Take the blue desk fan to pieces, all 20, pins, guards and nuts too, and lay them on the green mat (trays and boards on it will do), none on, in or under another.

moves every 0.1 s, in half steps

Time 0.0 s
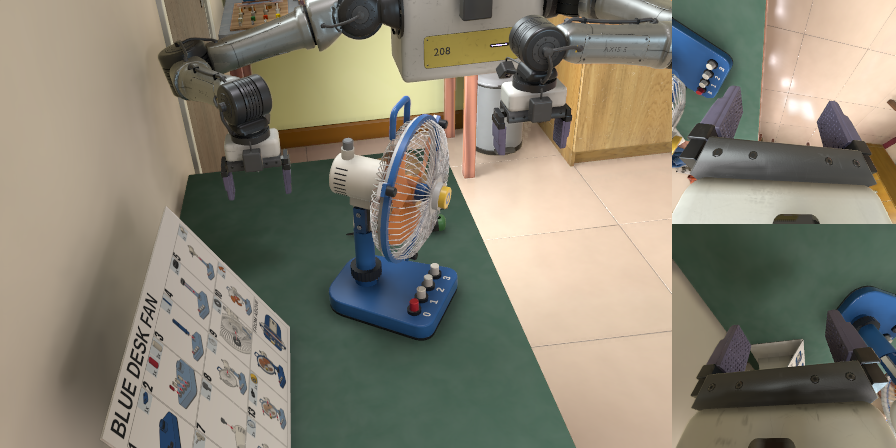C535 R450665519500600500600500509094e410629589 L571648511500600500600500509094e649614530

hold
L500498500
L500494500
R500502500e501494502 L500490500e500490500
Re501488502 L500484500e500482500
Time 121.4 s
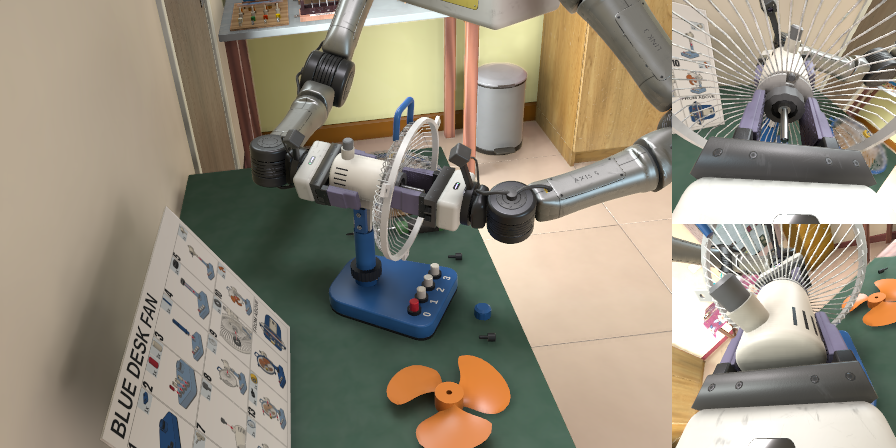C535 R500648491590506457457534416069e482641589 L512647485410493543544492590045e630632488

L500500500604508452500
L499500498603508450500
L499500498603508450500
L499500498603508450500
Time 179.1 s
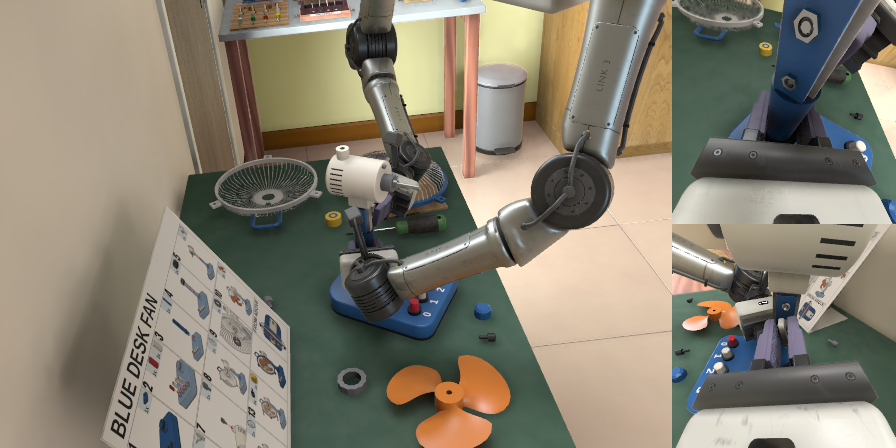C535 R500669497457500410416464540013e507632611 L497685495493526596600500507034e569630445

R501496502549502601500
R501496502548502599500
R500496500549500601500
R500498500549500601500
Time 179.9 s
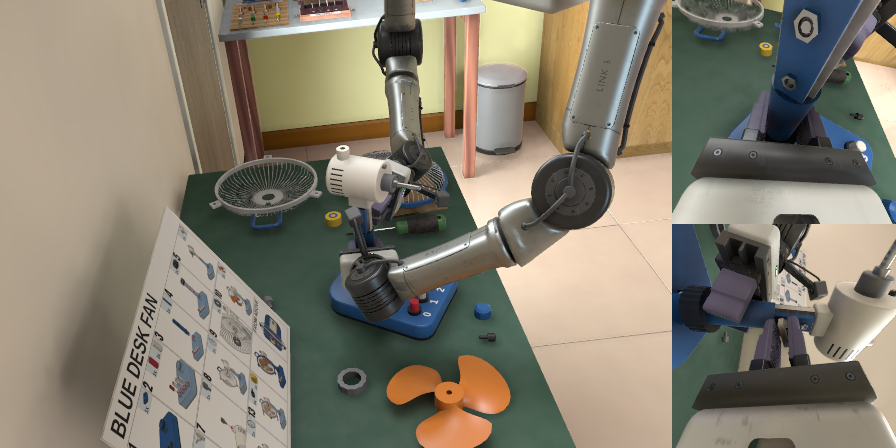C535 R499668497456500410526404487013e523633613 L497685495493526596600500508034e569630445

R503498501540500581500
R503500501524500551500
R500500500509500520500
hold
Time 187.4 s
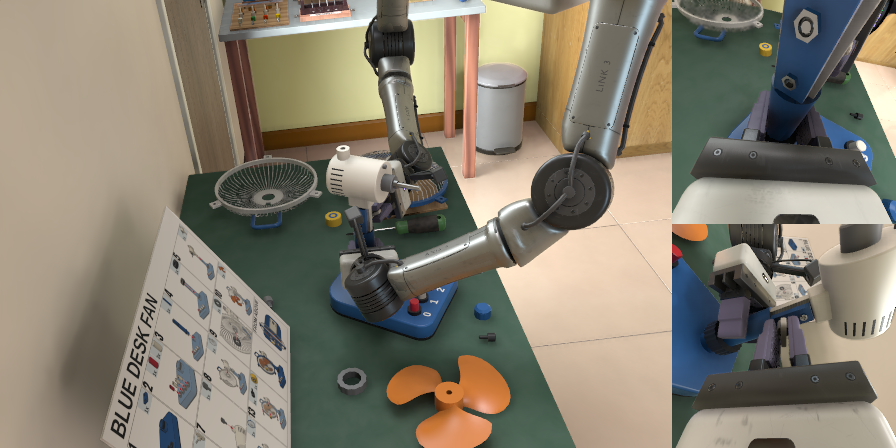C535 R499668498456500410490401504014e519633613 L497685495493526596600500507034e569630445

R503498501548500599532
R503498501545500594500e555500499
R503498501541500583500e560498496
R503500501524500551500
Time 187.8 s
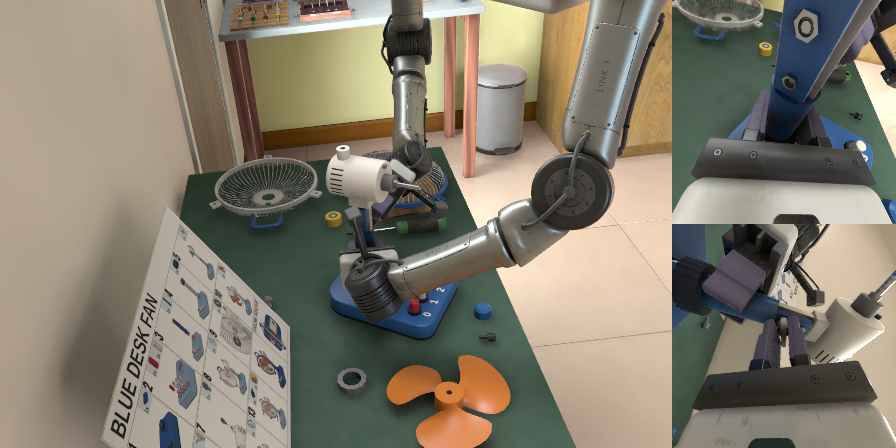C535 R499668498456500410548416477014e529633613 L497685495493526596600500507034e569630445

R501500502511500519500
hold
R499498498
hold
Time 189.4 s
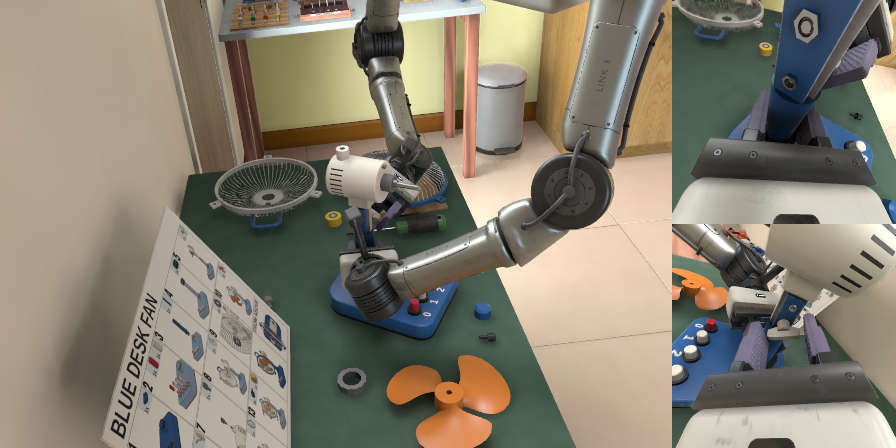C535 R500668498456500410422451538046e511633612 L497685495493526596600500508034e569630445

R500500500452500401500
R499500498451500399500
R499498498451500399500
R500500500452500401500
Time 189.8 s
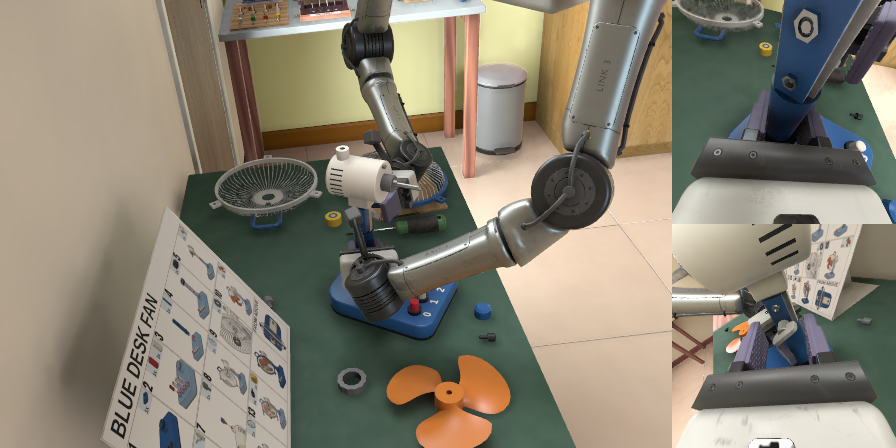C535 R500668498456500410414529542046e505632611 L497685495493526596600500508034e569630445

R500500500452500401500
R500500500452500401500
R499500498451500399500
R499500498451500399500
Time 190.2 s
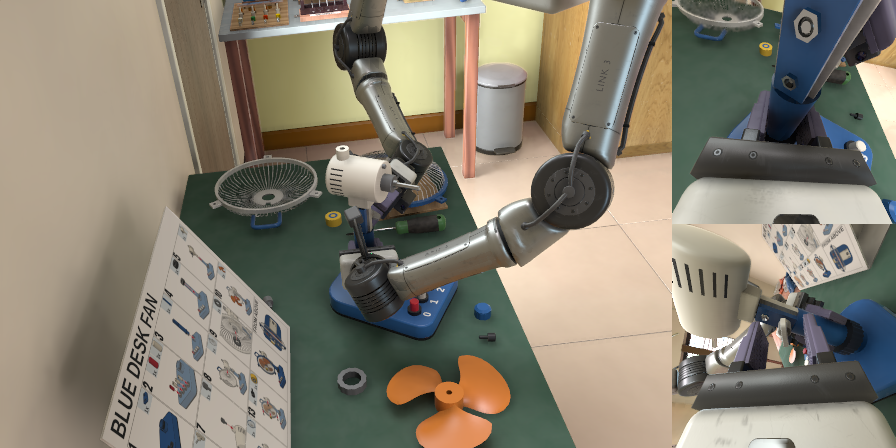C535 R500668498456500410459589520046e500632610 L497685495493526596600500508034e569630445

R499500498451500399500
R500500500451500399500
R498498501452502401500
R500500500452500401500
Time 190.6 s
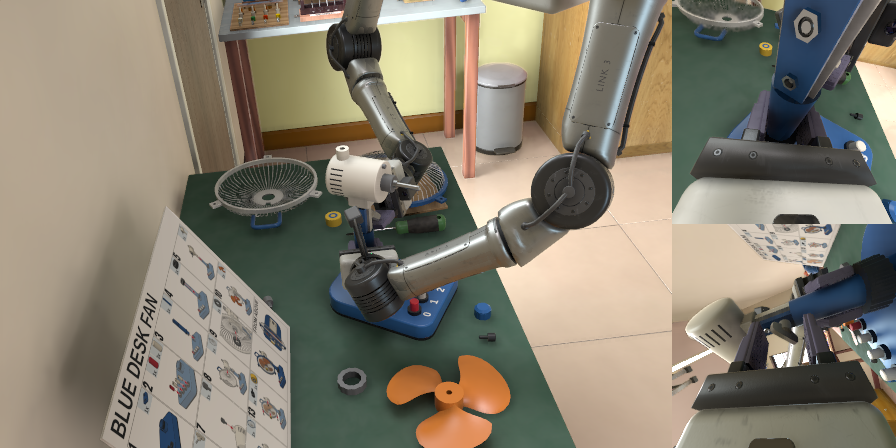C535 R500668498456500410520598490046e497631609 L497685495493526596600500508034e569630445

R500500500451500399500
R499500498451500399500
R500500500452500401500
R500500500452500401500
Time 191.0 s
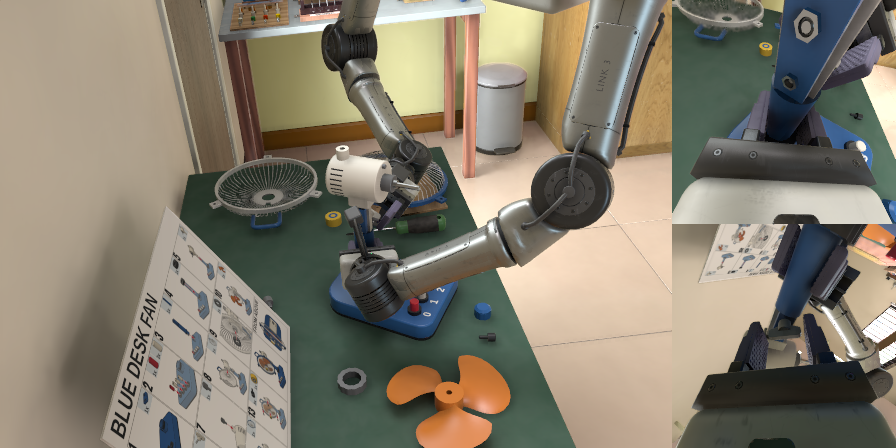C535 R500668498456500410581543460046e495631608 L497685495493526596600500508034e569630445

R500500500451500399500
R499500498451500399500
R499500498450500402500
R500500500450500402460
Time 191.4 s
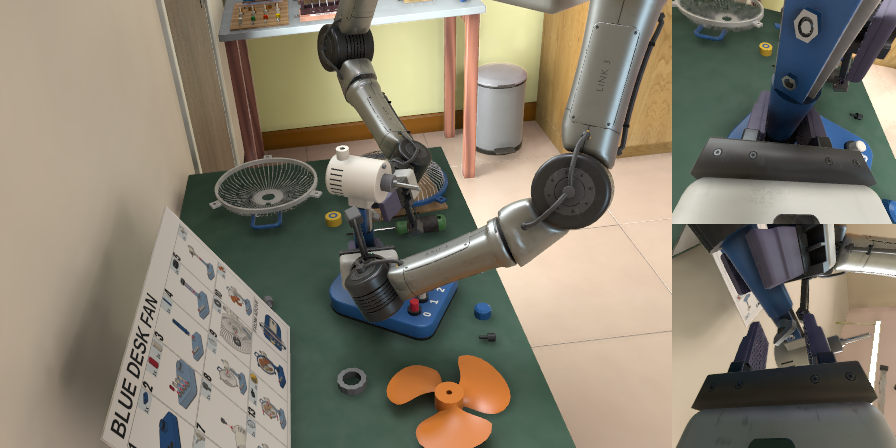C535 R500668498456500410587474457046e493631607 L497685495493526596600500508034e569630445

R500500500455500406460
R500500500462500418460
R500500500476500449500
R500500500489500481460
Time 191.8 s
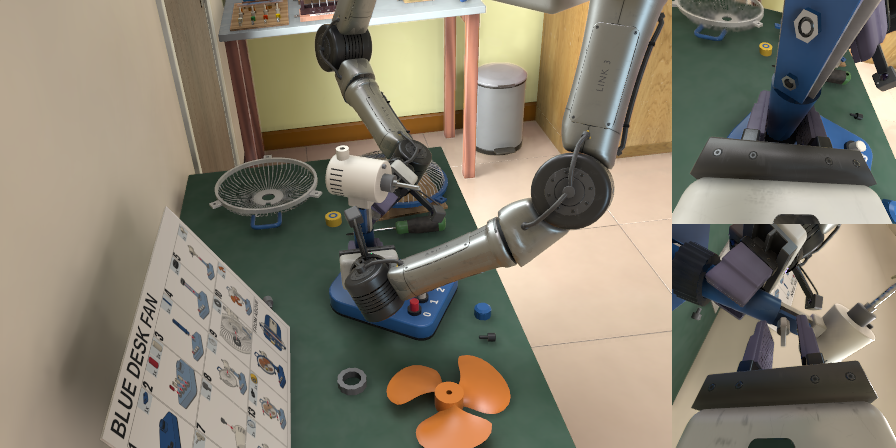C535 R500668498456500410556422472027e492630606 L497685495493526596600500508034e569630445

hold
hold
hold
hold
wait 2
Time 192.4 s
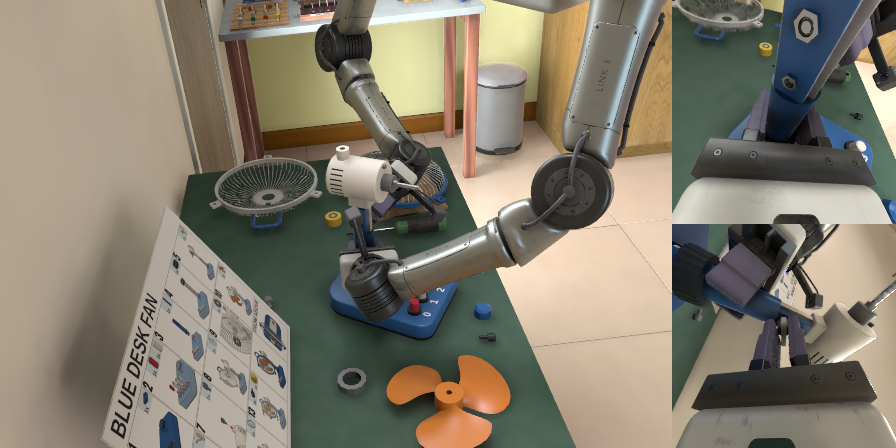C535 R500668498456500410556422472014e492630606 L497685495493526596600500508034e569630445

R500500500519500537500e496500498
R500500500538500578500
R500500500547500598500
R500500500550500598500
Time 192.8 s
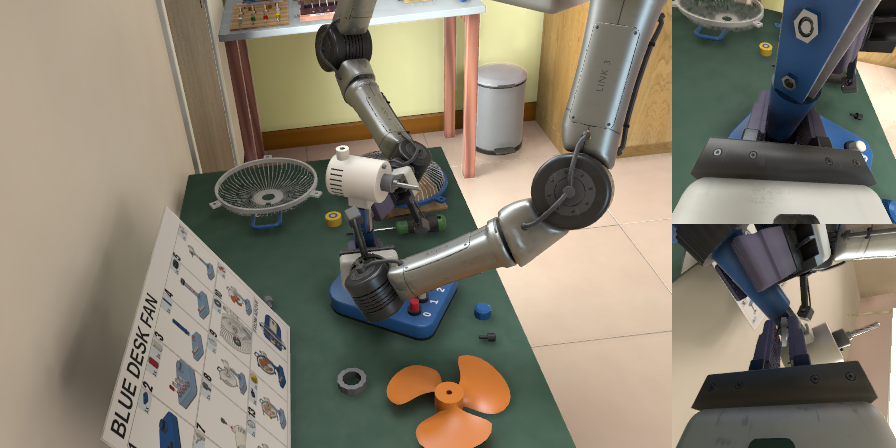C535 R500668498456500410586470458014e492630606 L497685495493526596600500508034e569630445

R500500500550500598500
R500500500548500599500
R500500500549502601500
R500500500549502601500
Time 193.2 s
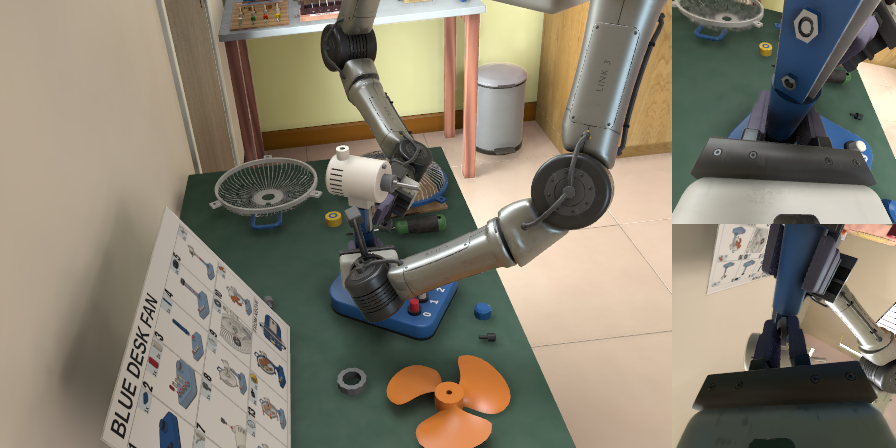C535 R500668498456500410583538459014e494631607 L497685495493526596600500507034e569630445

R498500501548502599500
R498500501548500599500e508502502
R498500501549502601500
R498500501549502601500
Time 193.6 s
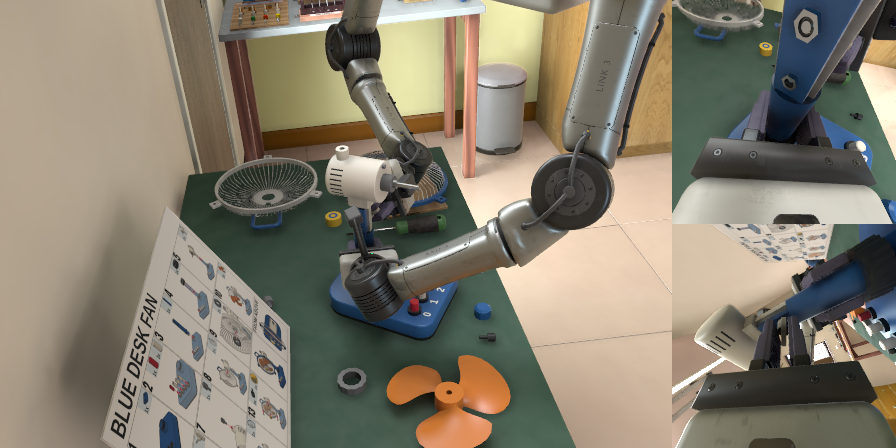C535 R500668498456500410524596488014e497631608 L497685495493526596600500508034e569630445

R500500500548502599500
R499500498548500599500
R499500498549500601500
R498498501549500601500
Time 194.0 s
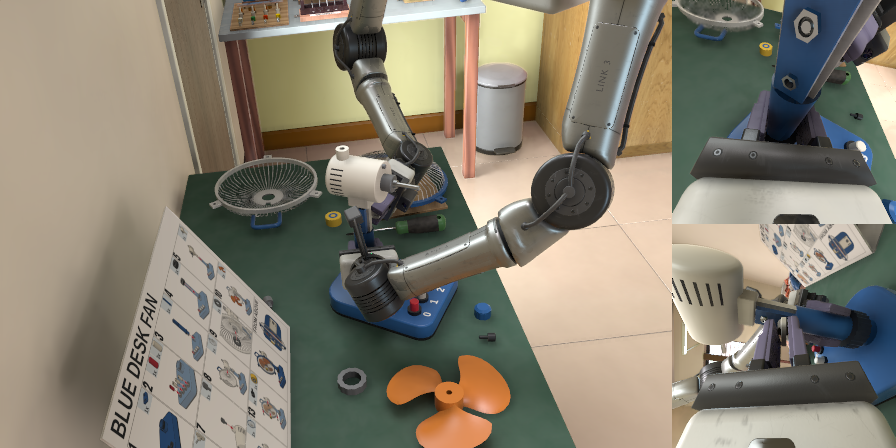C535 R500668498456500410463591518014e500632610 L497685495493526596600500508034e569630445

R498498501548500599500
R500498500548500599500
R499498498546502600500e516502504
R499498498547500602500
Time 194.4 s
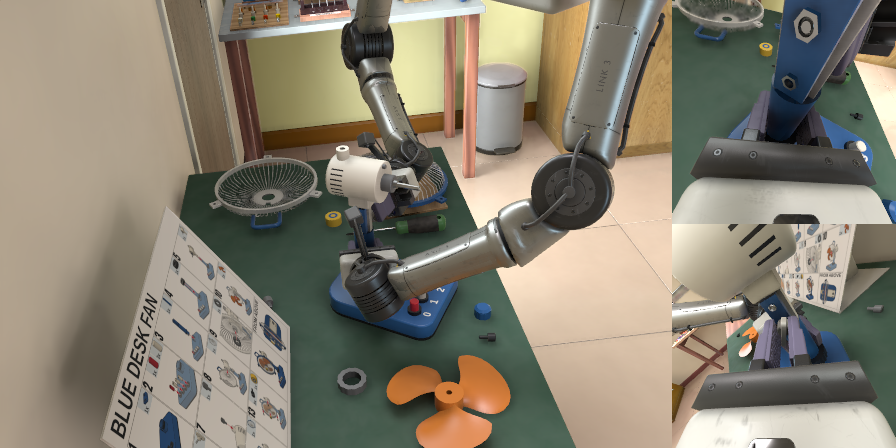C535 R500668498456500410413525543014e504632611 L497685495493526596600500508034e569630445

R499498498549500601500
R501498502548500599500
R502498503546500600500
R502498503546500600500
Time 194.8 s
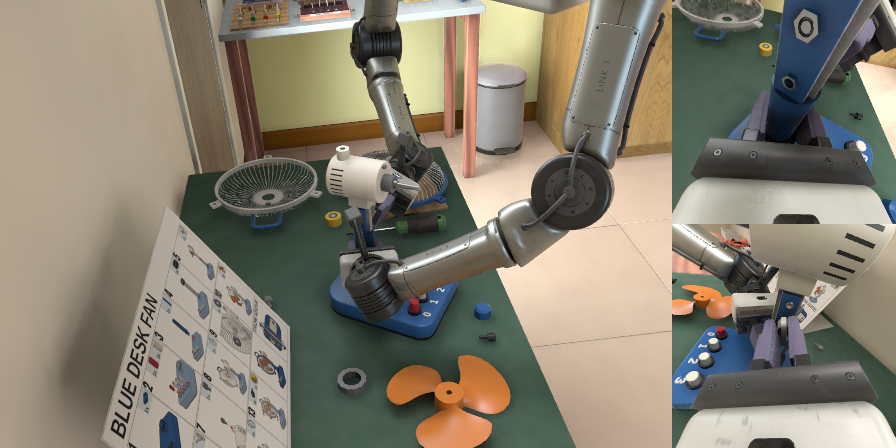C535 R500668499456500410424447537014e510633613 L497685495493526596600500507034e569630445

R502498503548500599500
R503498505547500598500
R503498505545500594500
R503500505539500584500
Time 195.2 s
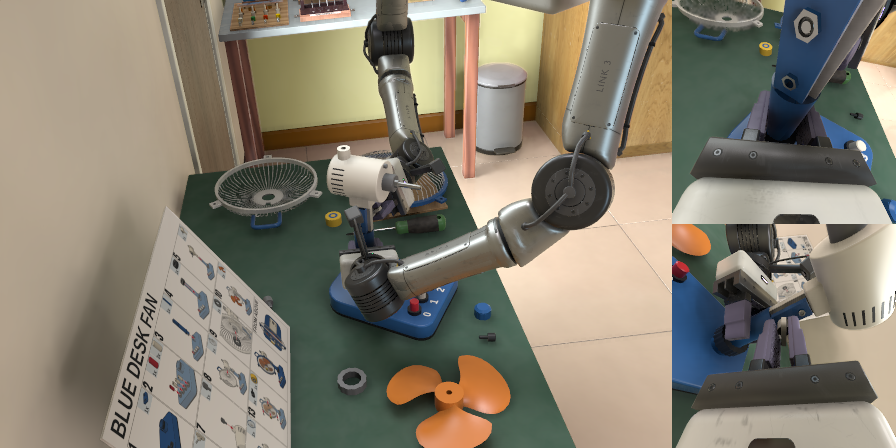C535 R500668499456500410470406514014e517633614 L497685495493526596600500507034e569630444

R502500503523500552500
R501500502508500518500
hold
hold
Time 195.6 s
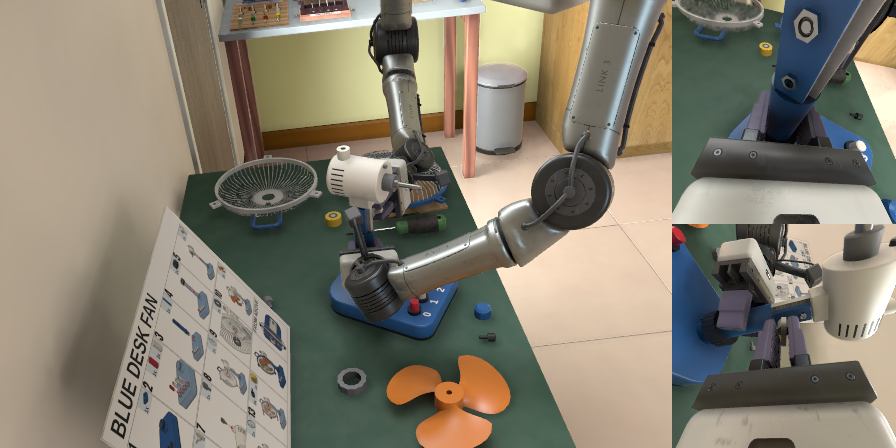C535 R501668500456500410492400504014e520633615 L497685495493526596600500508034e569630445

R507500517
R517500534
R523502549504494495500
R523506549507484489500
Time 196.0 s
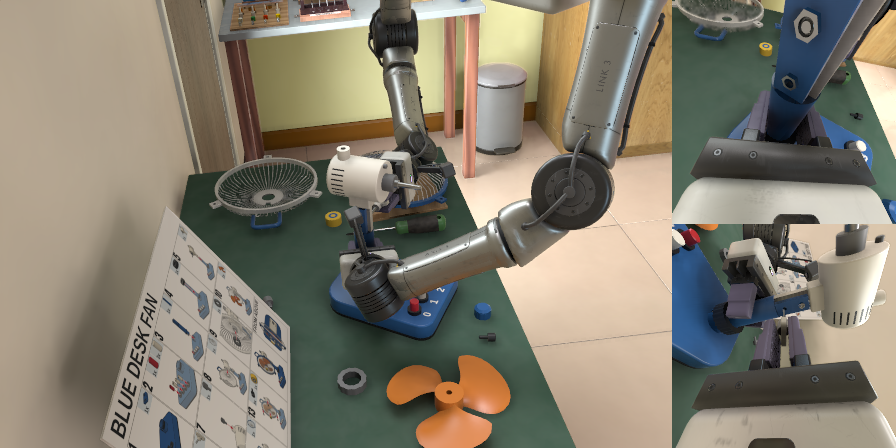C535 R504669507459503409490401502014e520630620 L497685495493526596600500508034e569630445

R510514538517470477500
R497522523524462465500
R485530513530458460500
R484538516533458458500
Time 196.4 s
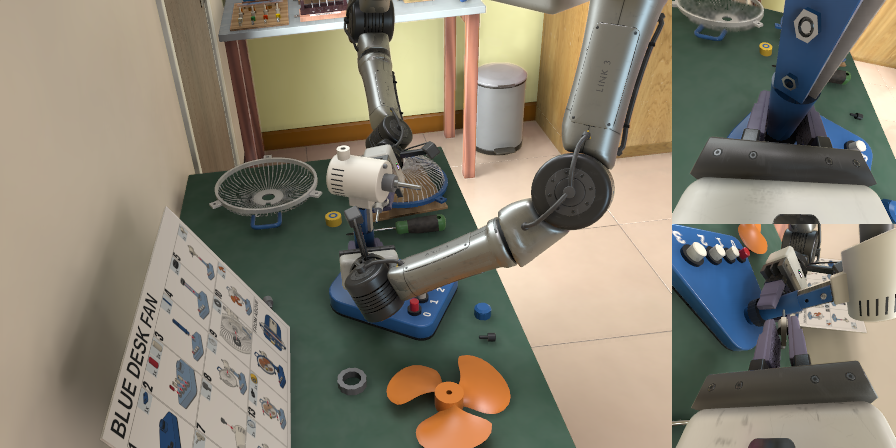C535 R504674512488526404468408479014e507624628 L497685495493526596600500508034e569630444

R480542521538462457500
R480544525541464458500
R479546528543466459500
R477546532546468460500
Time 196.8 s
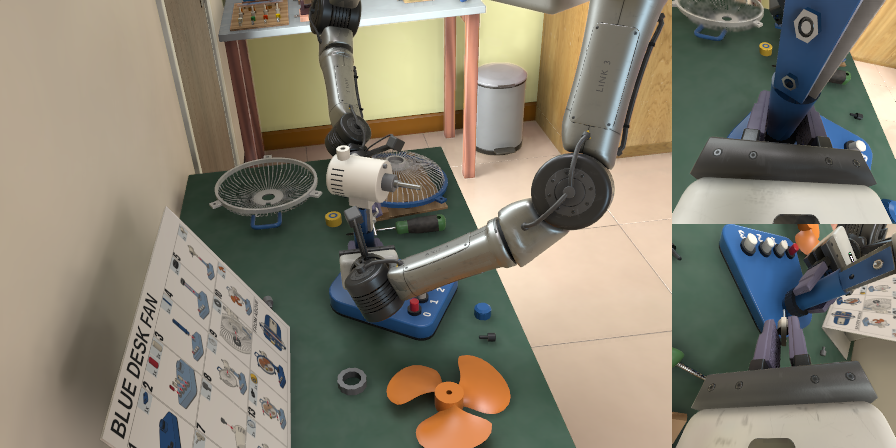C535 R499683517523551417453432444014e488618626 L497685495493526596600500508034e569630444

R481546532548472459500
R481546532551472459500
R480546530552472461500
R481542527551474464500
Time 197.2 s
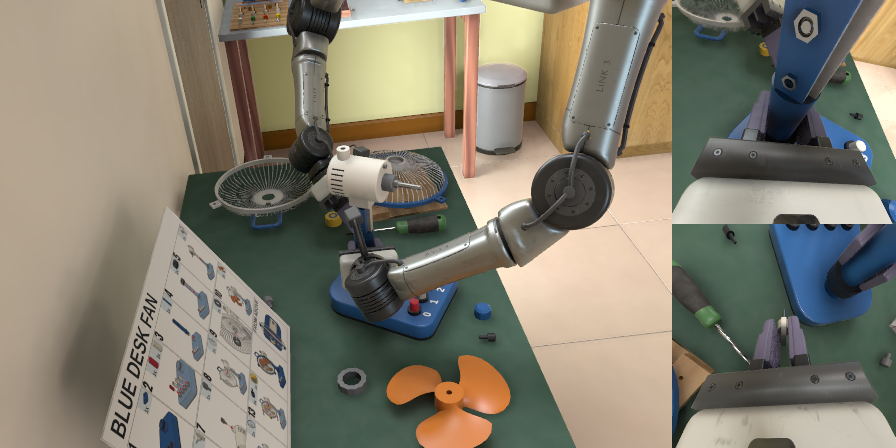C535 R496691523550564442451466420014e477617618 L497685495493526596600500508034e569630445

R487536521550476467500
R491530517546478471500
R496530509531484482500
R500530504514492492515
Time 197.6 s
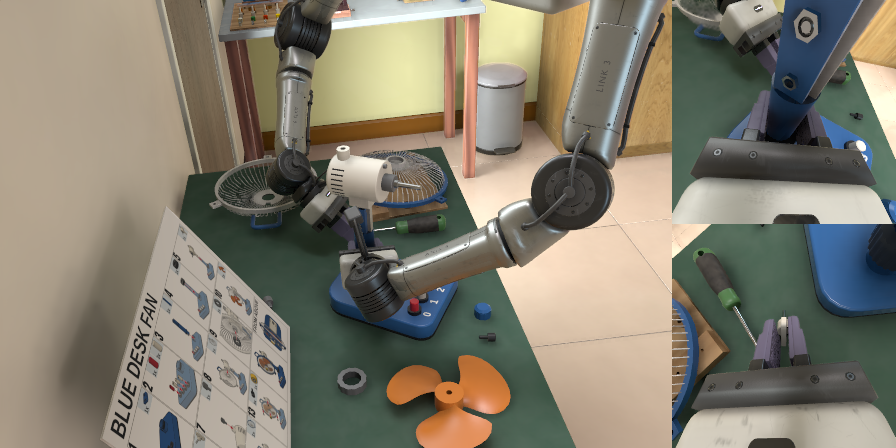C535 R494699527571565472461503408014e471620605 L497685495493526596600500508034e569630445

R502520503
R501508502
hold
R500500500501500502500
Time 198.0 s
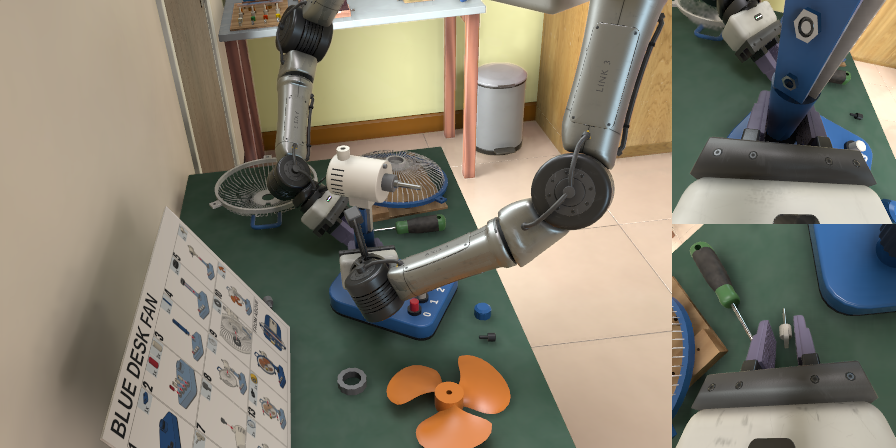C535 R494701527571565473461503408029e472621603 L497685495493526596600500508034e569630445

hold
hold
hold
R492470502501504497511
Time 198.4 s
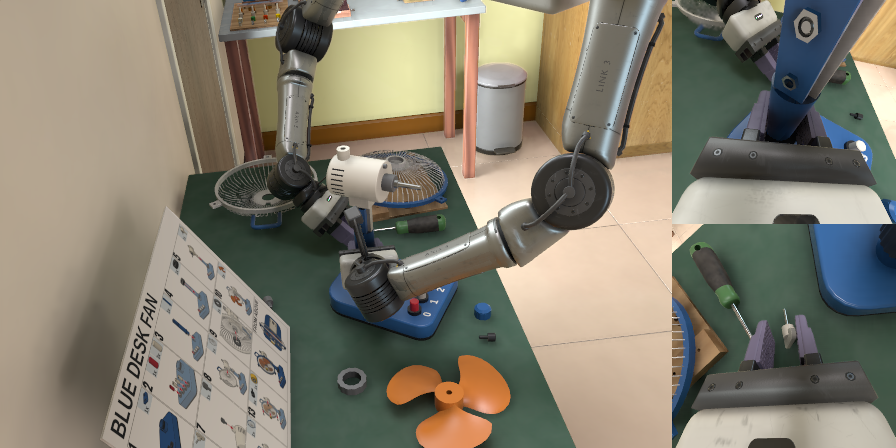C535 R494700527571565473461504408029e471621603 L497685495493526596600500508034e569630445

R489440504504514495500
R492438502513542483500
R507454496523570468500
R517462490531582457500
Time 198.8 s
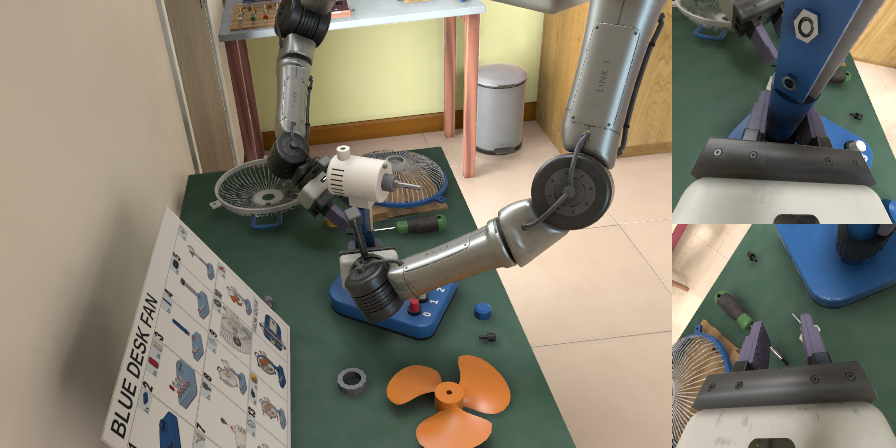C535 R494689527568558455434522428040e471616613 L497685495493526596600500508034e569630444

R519462489532584452500
R523462487534582446500
R528462489535578441500
R531462487536576433500
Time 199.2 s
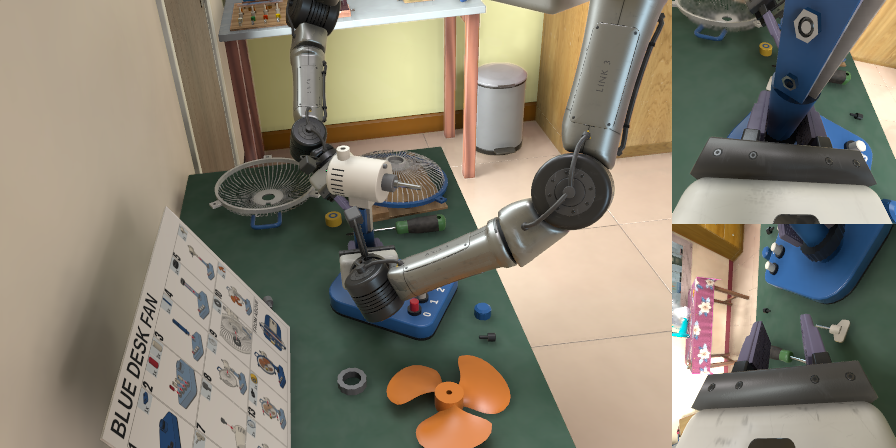C535 R498682525558549434423558475040e476614623 L497685495493526596600500508034e569630444

R534464487537574428500
R536466486538572425500
R537468484539568423500
R539470484538566418500
